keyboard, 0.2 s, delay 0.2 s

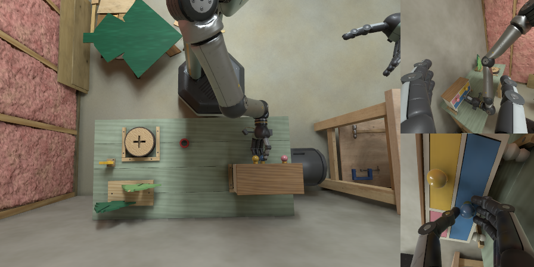R 296 1102 6, 1 -1 -100, -30 95 -1, 30, tips 0 -23 145, 23 16 145, 0 25 147, -23 18 145. L 483 632 303, -80 7 -60, -55 32 77, 126, tips 0 76 145, 23 -74 147, 0 -74 147, -23 -74 147. Base. Camera 1190, 0 99 10, 100 0 0

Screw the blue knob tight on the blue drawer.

R> j25 z8 middle 0 -2 0
